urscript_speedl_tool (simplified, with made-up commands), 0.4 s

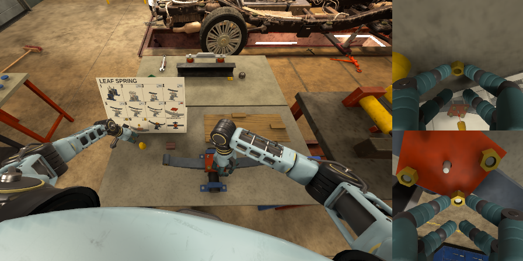R 125 612 195, 17 95 -25, 85 -1 53, 17, tips 18 -16 130, 19 17 130, -19 9 128, -19 -9 128. L -369 756 439, 18 93 31, -87 0 49, 14, tips 18 15 131, 19 -15 131, -19 -14 131, -19 15 131. Base. Head 12 57. Camera 774, 0 84 54, 100 0 0

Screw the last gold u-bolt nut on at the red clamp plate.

right: speedl(in_tool([-0.044, 0.031, -0.069, 0.04, 0.28, -0.12]), a=5)
right: rq_move(190)
right: set_thumb([0.000, -0.006, 0.000])
right: set_index([0.000, 0.004, 0.001])
right: set_middle([0.000, 0.018, 0.005])
right: set_ring([0.000, -0.018, 0.005])
left: speedl(in_tool([0.000, 0.000, 0.000, 0.00, 0.00, 0.00]), a=5)
left: rq_move(255)
left: set_thumb([0.000, -0.013, -0.007])
left: set_index([0.000, 0.026, -0.012])
left: set_middle([0.000, 0.027, -0.013])
left: set_ring([0.000, -0.024, -0.011])
set_base([0.000, 0.000, 0.000])
set_head([0.00, 0.00])
